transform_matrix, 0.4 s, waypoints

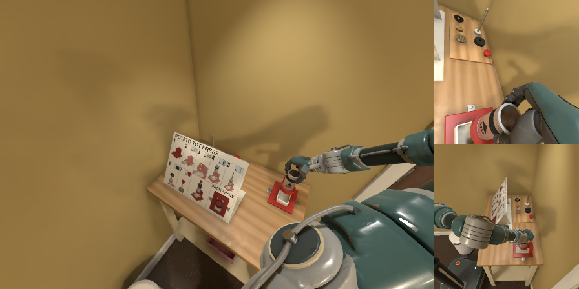R 198 -608 169, 1 0 -100, 89 -45 0, 42, tips 14 17 124, 23 74 125, 6 74 125, -10 43 56, -22 42 51. Base. Camera 111 -64 715, 57 -52 -64, -68 -73 0
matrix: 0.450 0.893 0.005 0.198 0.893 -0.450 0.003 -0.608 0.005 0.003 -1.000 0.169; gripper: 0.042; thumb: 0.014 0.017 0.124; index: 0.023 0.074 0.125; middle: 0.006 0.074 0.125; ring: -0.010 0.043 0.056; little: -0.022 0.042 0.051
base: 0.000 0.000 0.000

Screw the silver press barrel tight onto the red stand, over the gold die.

matrix: 0.972 0.235 -0.008 0.200 0.235 -0.972 -0.011 -0.611 -0.010 0.008 -1.000 0.170; gripper: 0.028; thumb: 0.017 0.047 0.116; index: 0.022 0.059 0.121; middle: 0.006 0.061 0.121; ring: -0.011 0.043 0.056; little: -0.021 0.041 0.052
